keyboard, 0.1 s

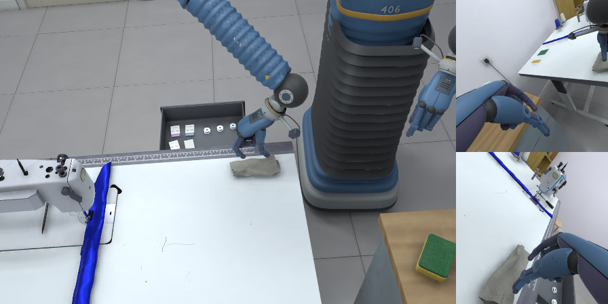R 22 986 808, 3 100 -2, -100 3 -5, 32, tips 15 8 144, 15 74 143, 6 35 79, -9 31 71. L 414 848 770, -19 98 0, 45 8 89, 20, tips 16 -16 145, 15 -67 143, 6 -35 78, -9 -31 71. Camera 1148, -4 77 64, 100 5 0

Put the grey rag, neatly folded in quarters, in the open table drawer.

R> a1 f8 s3 x1
